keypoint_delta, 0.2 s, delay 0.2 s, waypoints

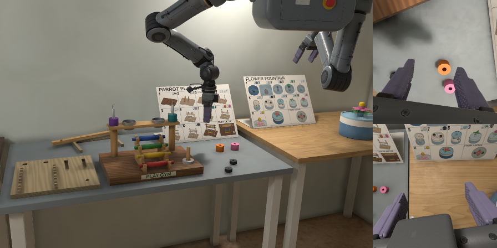R 576 180 1829, -25 87 43, 86 0 51, 94. L 111 444 1658, 0 100 0, 16 0 99, 64. Base. Camera 615, 1 28 96, 100 -3 0

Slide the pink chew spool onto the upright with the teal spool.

R500500500500500501500501500 L540529516500500499501500499 B500500500
